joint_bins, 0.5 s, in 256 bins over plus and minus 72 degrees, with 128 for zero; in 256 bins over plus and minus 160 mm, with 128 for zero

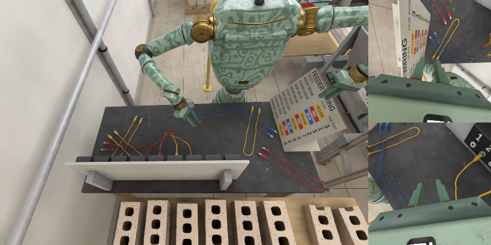R joints 15 75 -24 122 104 -68 -13, 396 -293 164, 26 47 -84, 89 -45 2, 32. L joints -38 108 47 121 143 -87 63, 373 287 312, -1 -34 -94, -5 -94 34, 26. Torso joints 375. Base. Camera 873 -283 969, -51 -6 -86, -1 100 -7

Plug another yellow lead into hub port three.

136 100 107 141 108 103 140 73 128 128 128 128 128 128 128 60 128 128 128 128
